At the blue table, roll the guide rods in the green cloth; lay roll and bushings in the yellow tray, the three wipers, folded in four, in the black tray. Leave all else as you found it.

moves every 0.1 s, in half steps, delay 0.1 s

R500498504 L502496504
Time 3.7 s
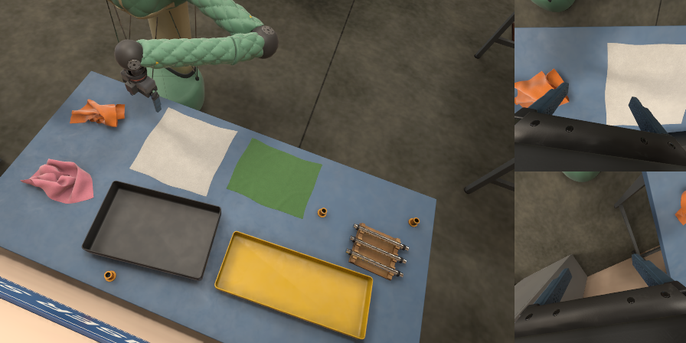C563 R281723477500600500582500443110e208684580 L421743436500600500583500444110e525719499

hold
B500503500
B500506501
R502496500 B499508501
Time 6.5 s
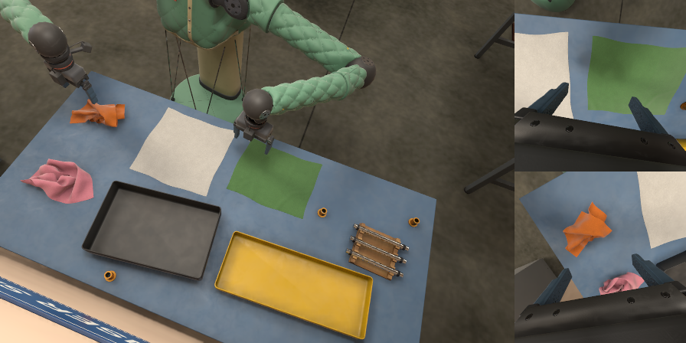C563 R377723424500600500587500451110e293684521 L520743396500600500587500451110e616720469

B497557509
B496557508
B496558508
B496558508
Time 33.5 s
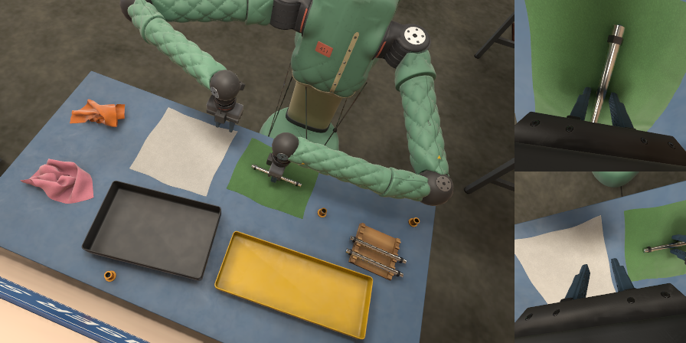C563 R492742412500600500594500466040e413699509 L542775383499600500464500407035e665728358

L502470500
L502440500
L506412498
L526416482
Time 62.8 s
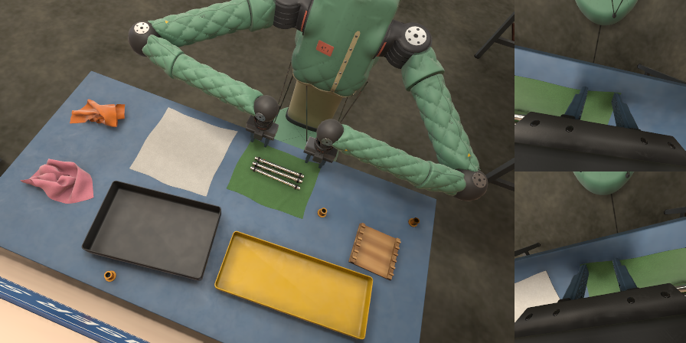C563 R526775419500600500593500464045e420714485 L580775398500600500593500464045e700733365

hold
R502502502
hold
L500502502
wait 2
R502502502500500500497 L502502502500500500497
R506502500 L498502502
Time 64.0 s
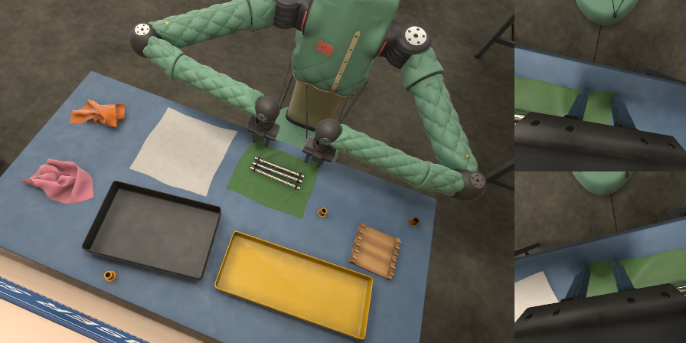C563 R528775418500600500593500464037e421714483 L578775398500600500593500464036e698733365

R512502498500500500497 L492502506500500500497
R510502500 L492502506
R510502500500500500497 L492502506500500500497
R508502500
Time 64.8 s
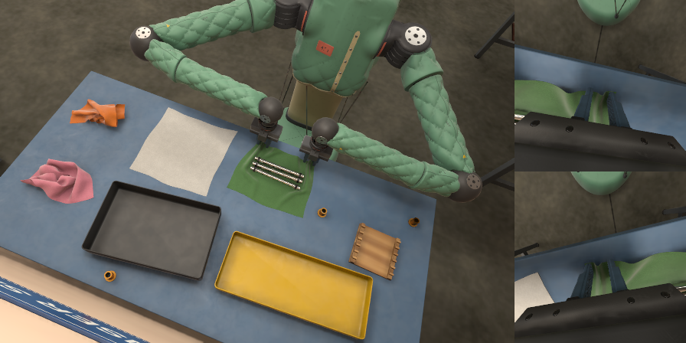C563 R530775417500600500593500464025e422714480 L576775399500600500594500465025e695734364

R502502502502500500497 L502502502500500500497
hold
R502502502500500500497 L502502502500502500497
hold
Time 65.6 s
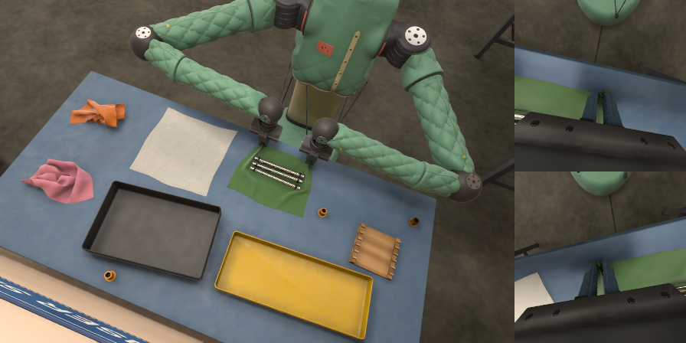C563 R530775417500600500593500464012e422714480 L576775399500600500593500464011e695734364

hold
R502502502500500500497 L502502502500500500497
hold
hold
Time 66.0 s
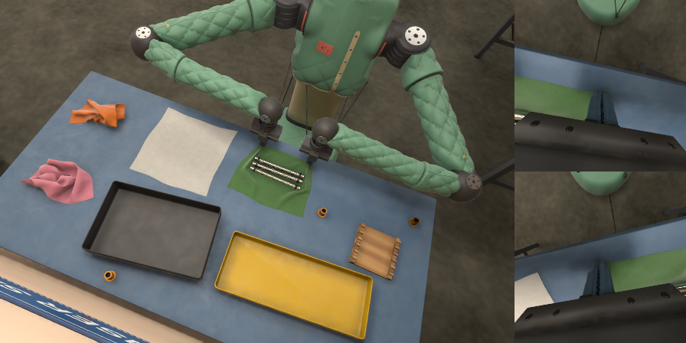C563 R530775417500600500593500464002e422714480 L576775399500600500593500464002e695734364

hold
R502498502502500498497 L502498502502500498500
R502492500504500498500 L500494500504500498500
R500482498508500496500 L498484500508500496500
R500474498512498496500 L500472498512500496500
R498472496516498494500 L498470496514500494500
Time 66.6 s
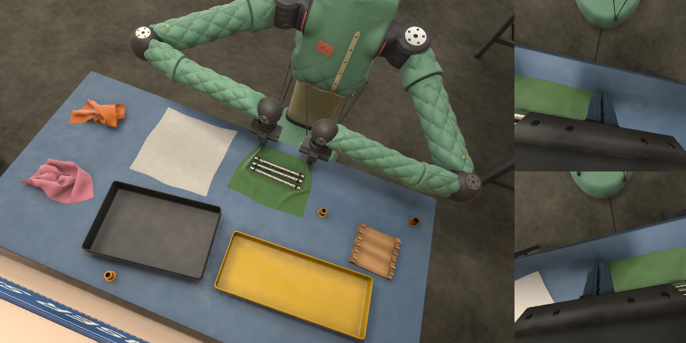C563 R530773417502600503593500464002e422714480 L575774399502600503593500464002e694733364

R500470492518500494500 L498470494518500494500
R498472490518500494500 L496474492518500492500
R498474490518500492500 L498474488518500492500
R496476488520500492500 L496476488520500492500
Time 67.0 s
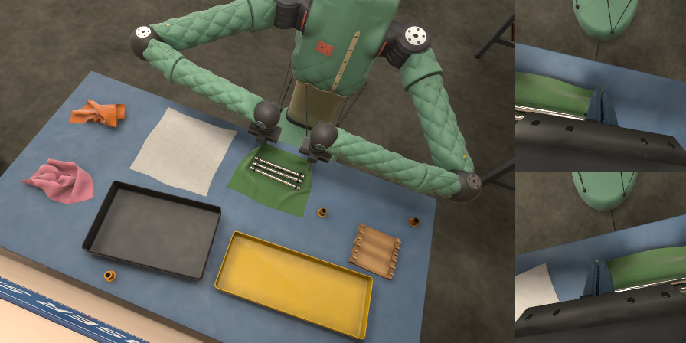C563 R529768415506599516593500464002e423712478 L575768398506599515593500464002e693731363

R496478486520500492500 L496478486520500492500e488480494
R496480484520500492500 L496480484520502492500e490460490
R494482482522500492500 L496480482522500492500e488474494
R494484482522500492500 L494484482522500492500e482494496
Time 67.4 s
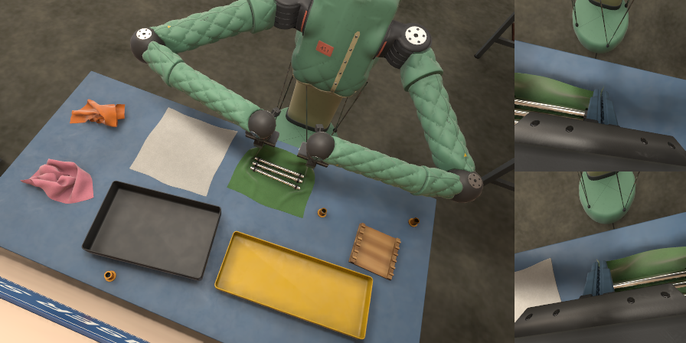C563 R528763412512595530593500464002e424712475 L574763394512595530593500464002e691726362

R494486480520500492500 L494488482520500492500e482484494
R494488480518500492500 L492488480518500492500e480472492
R494486480518500492500 L492486478518500492500e480482494
R492490480516500494500 L492490480516500494500e478498496
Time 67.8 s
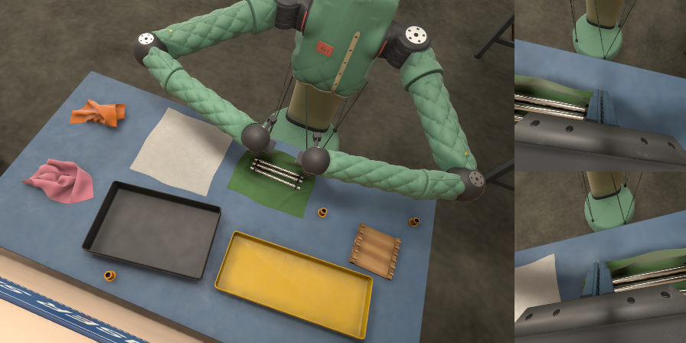C563 R527761407517588544593500464002e427712470 L572761390517588544593500464002e688721360

R492494478516500494500 L494494478516500494500e480492496
R492496478514500494500 L494496478514500494500e478476494
R494496478512500496500 L492496478512500494500e476482494
R494496482510500496500 L494498482510500496500e476498496
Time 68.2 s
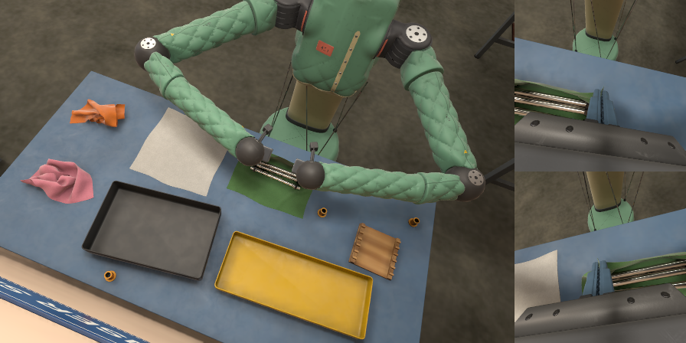C563 R525759402521581555593499464002e429713466 L570760385521581554593500464002e685717359

R496496484508500496500 L496496484508500498500e480508498
R498496490506500498500 L498496490504500498500
R500498496 L500496496502500498500
hold
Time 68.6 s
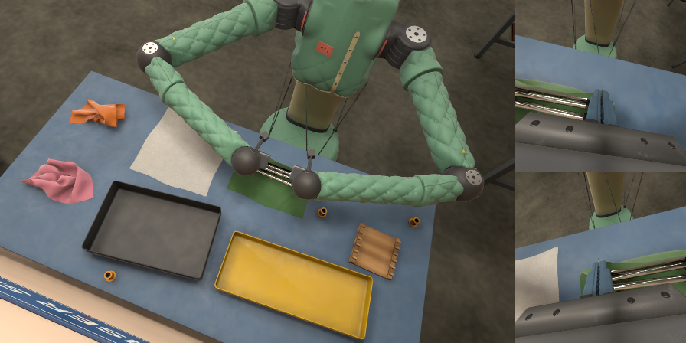C563 R523759399523577560593500464002e431714464 L569760381523577559593500464002e682717359

hold
hold
hold
hold
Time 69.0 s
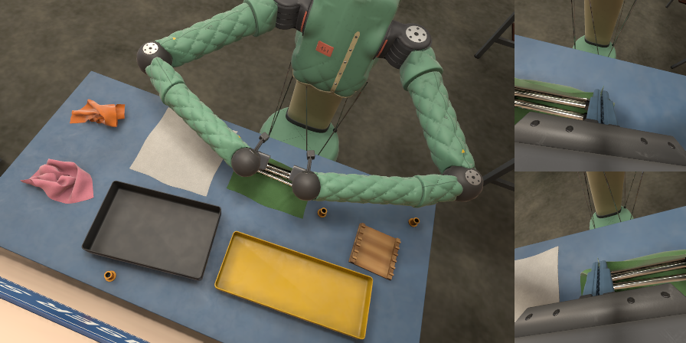C563 R523759398523577560593500464002e431714463 L569759381523577560593500464002e682717359

L500498502502500500500
hold
hold
L502498500
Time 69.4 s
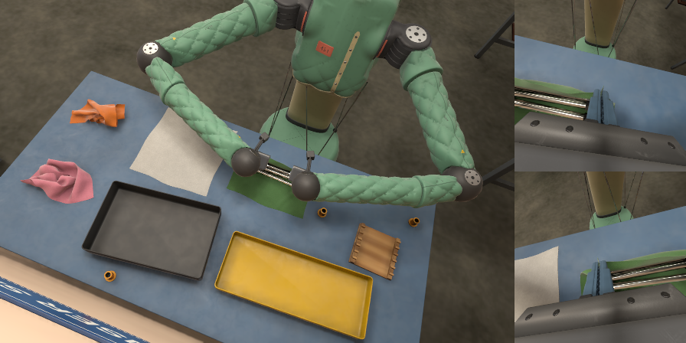C563 R523759398523577560593500464002e431715463 L569759381523576560593500464002e682717359

hold
hold
hold
hold
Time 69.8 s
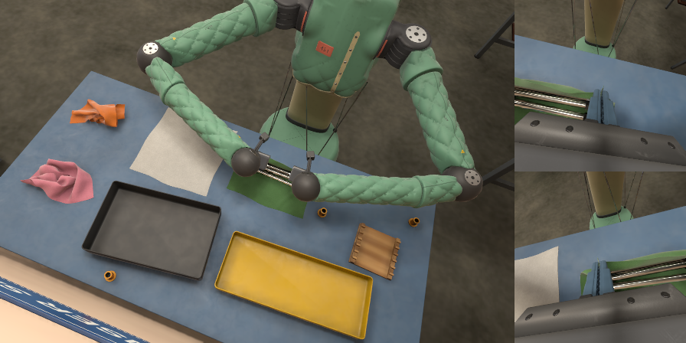C563 R523759398523577560593500464002e431715463 L569759380523576560593500464002e682717359

hold
R502496500502500500500
R502496498 L502498500e488494498
R500498496502500500500 L500498496502500500500e490490498
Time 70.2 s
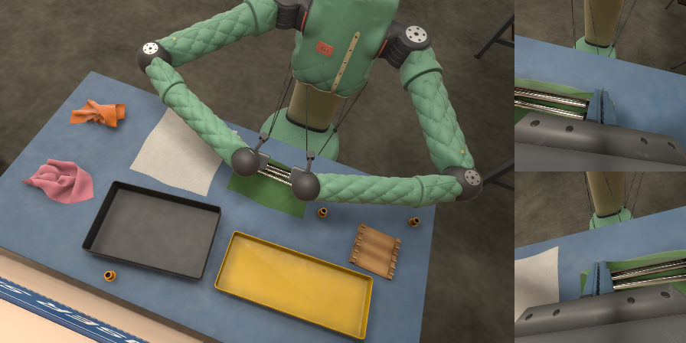C563 R523759398523576560593500464002e431715463 L569759381523576560593500464002e682717359

R498498492506500498500e508494484 L496498490506500498500e486488498
R496498486508500496500e514488476 L496498486508500496500e476488496
R494500482508500496500e516488474 L494500484508500496500e474498496
R494500482508500498500e514488476 L494498484508500498500
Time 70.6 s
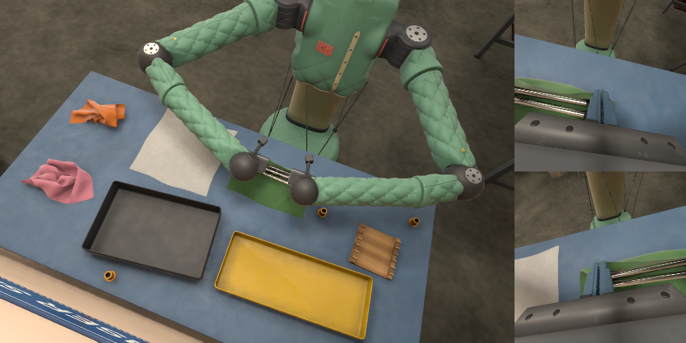C563 R523760396525573563593500464002e432713461 L568760378525574563593500464002e680713358

R496500484510500498500e516492474 L494500484510500496500
R496500484510500496500e518494472 L496502484510500496500
R496502484510500496500e518492472 L496504484510500496500
R496506486510500496500e518490472 L496506486510498496500
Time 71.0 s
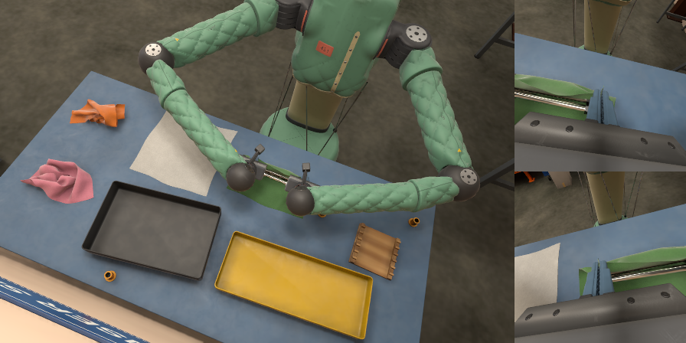C563 R521760392526568568593500464002e434710458 L566760375526568568593500464002e677714358

R496506486510500496500e520496472 L496508488510500496500e472512498
R494502486508500496500e520496472 L496504486510500496500e472496498
R496504490508500498500e520494472 L496502488508500496500e472490498
R498504492506500498500e518496474 L498504490506500498500e474496498
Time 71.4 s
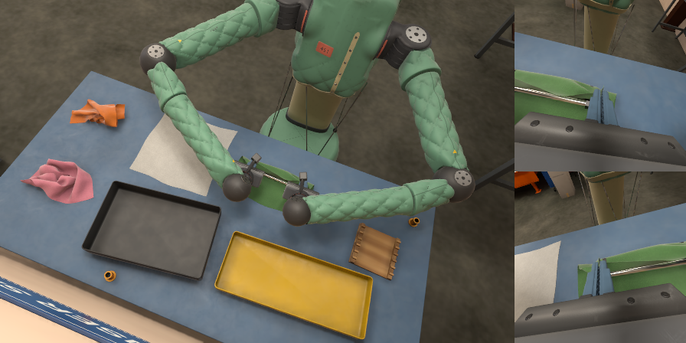C563 R520762389528562573593500464002e437706454 L565762371528562574593500464002e673715357

R498500494504500498500e516500478 L498500494504500500500e476498498
R500498496 L500500498502500500500
R502498500502500500500
hold
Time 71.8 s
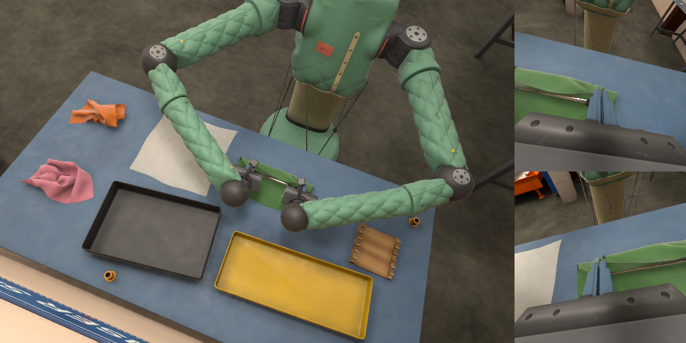C563 R519763387529559575593500464002e438705452 L565763369529559576593500464002e671713357

hold
hold
hold
hold
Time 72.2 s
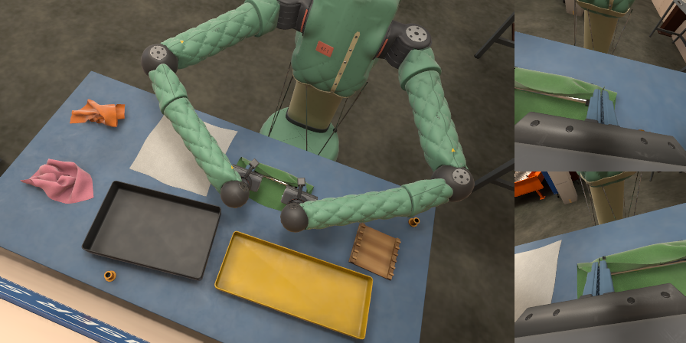C563 R519763387529558576593500464002e439705452 L565763369529559576593500464002e671713357

hold
hold
hold
hold
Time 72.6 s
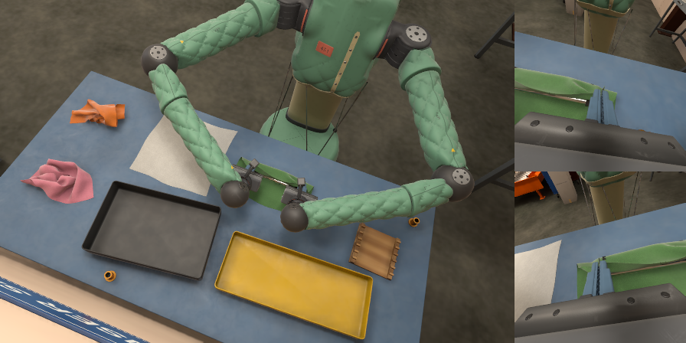C563 R519763387529558576593500464002e439705452 L565763369529559576593500464002e671713357

hold
hold
hold
hold
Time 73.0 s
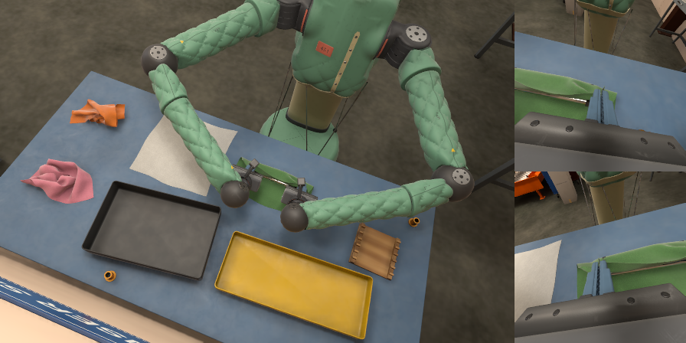C563 R519763387529558576593500464002e439705452 L565763369529559576593500464002e671713357

hold
hold
hold
hold
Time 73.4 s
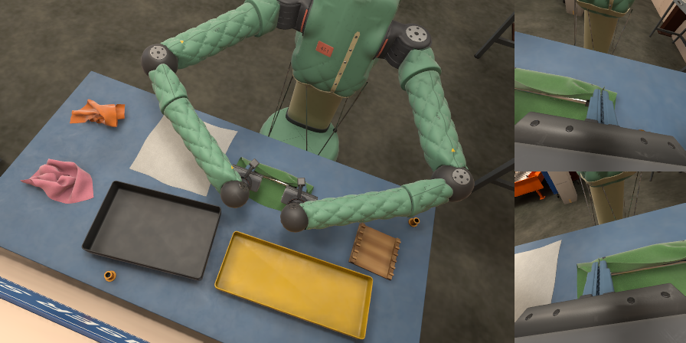C563 R519763387529558576593500464002e439705452 L565763369529559576593500464002e671713357

hold
hold
hold
hold
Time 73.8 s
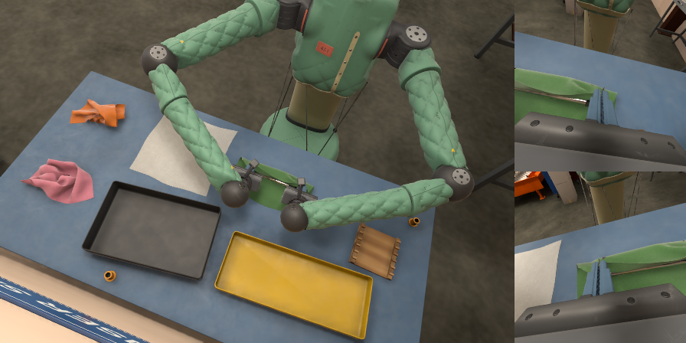C563 R519763387529558576593500464002e439705452 L565763369529559576593500464002e671713357

R500500500 L500498500502500498500
R500502498502500500500 L500500498504500498500
R500504496504500498500e514506480 L500504496506500498500
R498506494506500498500e516500476 L500508494506500498500
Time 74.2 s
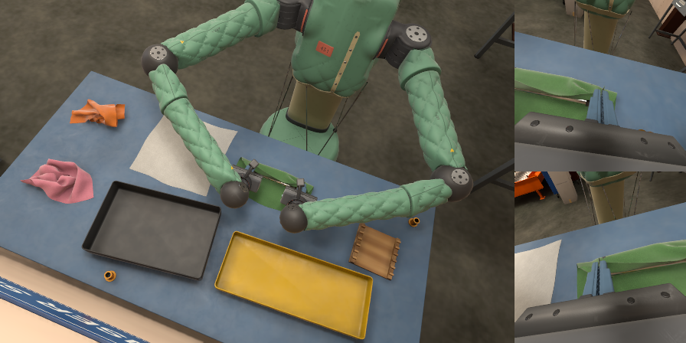C563 R519763387529558576593500464002e439705451 L564763369529557577593500464002e671714357

R498506494508500498500e518500474 L500508492508500496500
R498508494508500496500e520500474 L498506492508500496500e478512502
R498508496506500496500e518506476 L500506494506500498500e474522500
R498504498504500498500 L500504498504502498500e476518500
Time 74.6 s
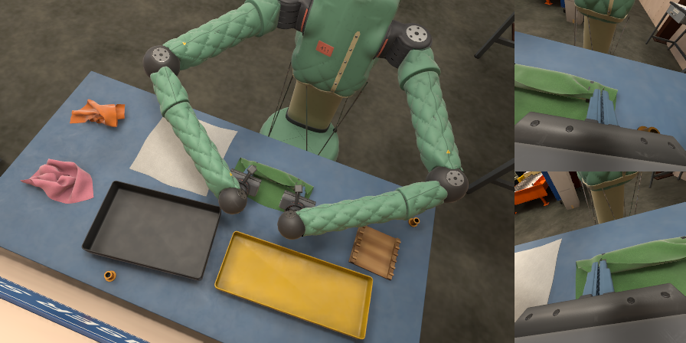C563 R518765385531553579593500464002e441703448 L564765367530552580594500465002e668716357

R500502498 L500502498e478514500
R500498498502500500500 L500498498502500498500
hold
R502498502
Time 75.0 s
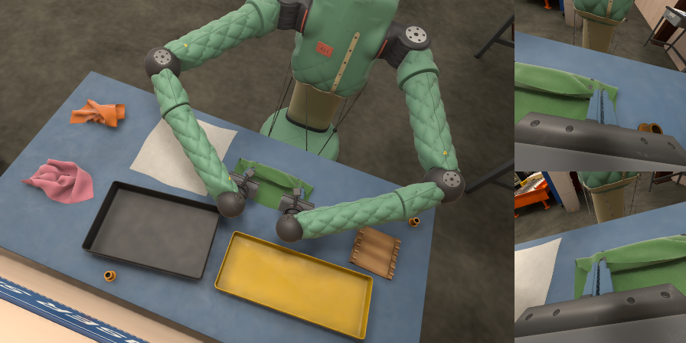C563 R518766384531551580593500464002e442704447 L564766366531550581593500464002e667717357

hold
hold
hold
R502498502500500500538 L502498502500500502538
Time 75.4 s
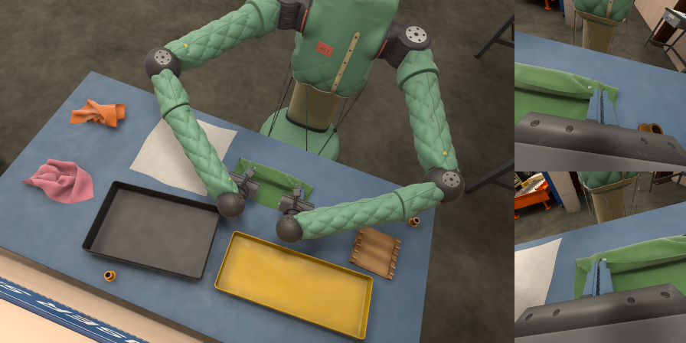C563 R518767384531550581593500464002e442704447 L564766366532549581593499464002e667717357

hold
L502498502500500500500
hold
hold
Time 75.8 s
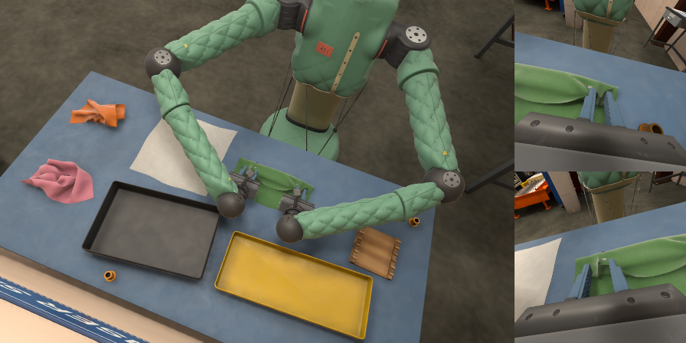C563 R518767384531550581593500464040e442704447 L564767366531549581593500464027e667718357

hold
hold
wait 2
R498498500 L502498498
R494498496498500502500 L504500492498500502500
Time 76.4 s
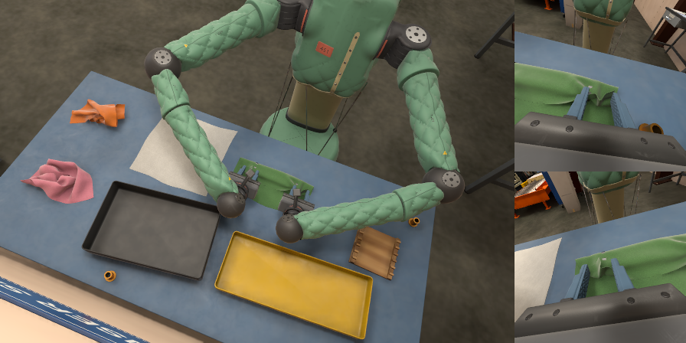C563 R518767384531550581593500464040e442704447 L564767366531549581593500464040e667718357

R486500490494500502500 L504502482492500504500
R480500482490500504500e512484486 L506502472486500506500
R478498476484500508500e514462484 L502496468482500508500e492472498
R480492474478500510500e512462486 L496492468478500510500e486450496
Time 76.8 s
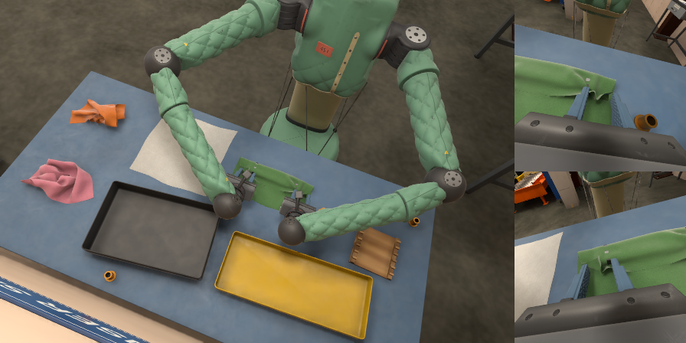C563 R514768381530555578593500464040e442702447 L564768361530556577593500464040e668717357

R484490478474500510500e506472496 L494488474474500512500e488452500
R488492482472500512500e500482502 L494492480472500512500
R490492484470500512500 L494492484470500512500
R492494486470500512500 L494494488470500512500
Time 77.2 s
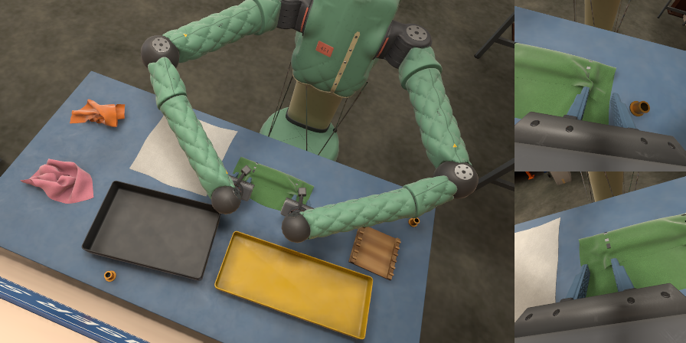C563 R511766376525571566593500464040e441694449 L563766356525571565593501464040e669706357

R492492488470500512500 L494494488470500512500
R494492490472500512500 L494492488472500512500
R496492490472500512500 L494492490472500512500
R494494490472500512500e496484510 L496494492472500512500
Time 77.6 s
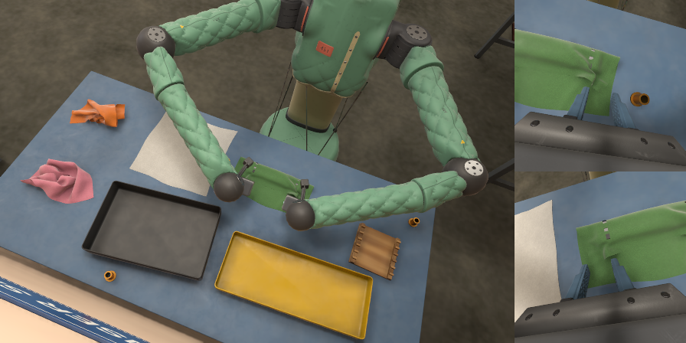C563 R509765373519585549593500464040e438689453 L561765353519586548593500464040e673701357

R494492492472500512500e492496514 L496492492472500512500e508484500
R496492492472500512500e488506516 L496492492472500512500e510484502
R494492492472500512500 L494492492472500512500e514498502
R492492492472500512500 L496492490472500512500e512512500
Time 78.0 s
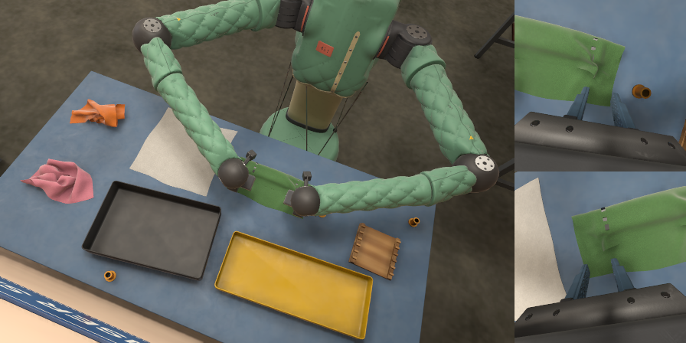C563 R508764371511595530593500464040e435686459 L560764351512595529593500463040e677696358

R494490490472500512500 L496492490472500512500e512504502
R496488490472500512500 L494490490472500512500
R496496494474500510500 L496494494476500510500
R496488494478500508500e498490504 L496486494482500510500
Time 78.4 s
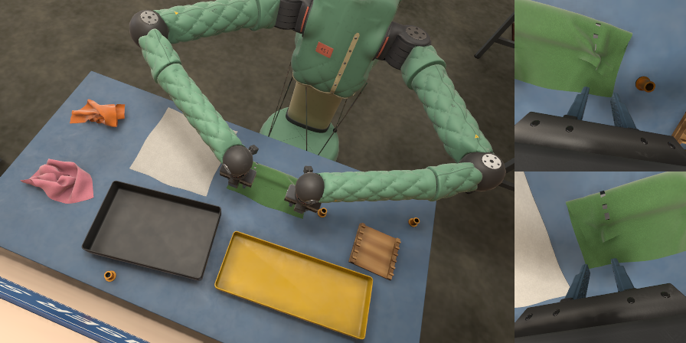C563 R506763369503599510593501464040e432685464 L559764349504600509593500463040e682695359

R498494496486500506500 L500494496486500506500
R500494498492500504500 L500496498490500504500
hold
R500496502498500500500
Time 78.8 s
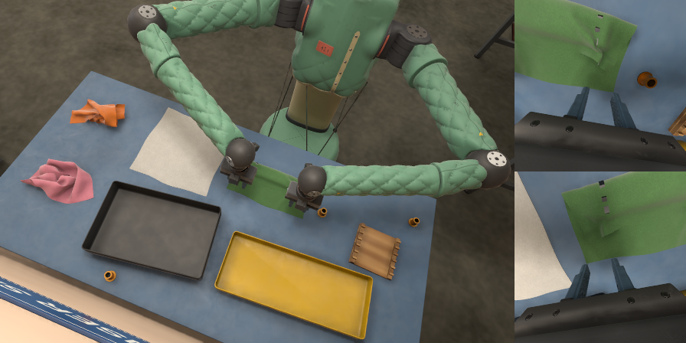C563 R506762368500600500593501464040e431682466 L558762348500600500593500464040e684692359

L502498502
hold
hold
R502502500 L502500502
R502508500 L502506500
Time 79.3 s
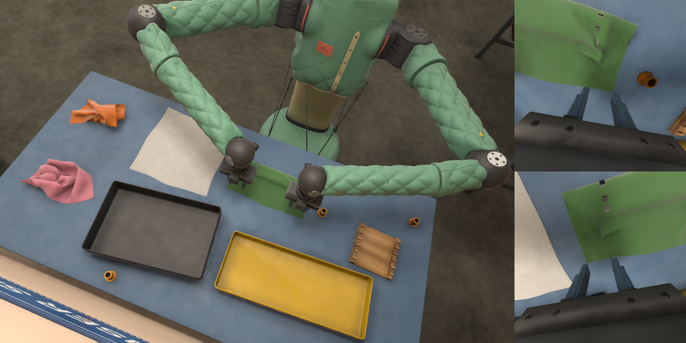C563 R505762368500600500593500464040e431682467 L558762348500600500593500463040e684692359

R500518502 L502518498500498500500
R498526502 L502526498
R496530502 L502532498
R498530500 L502532498
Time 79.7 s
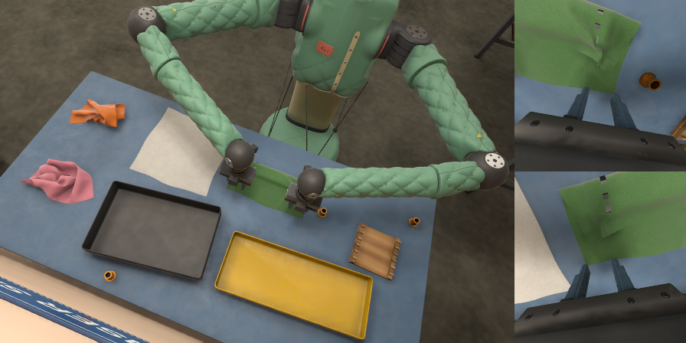C563 R505767368500600500593500464040e430684467 L559766347500600500593500464040e684695359

R498526502 L504526500
R500520502 L504520500
R500512502 L502512500
R500508500 L500508500
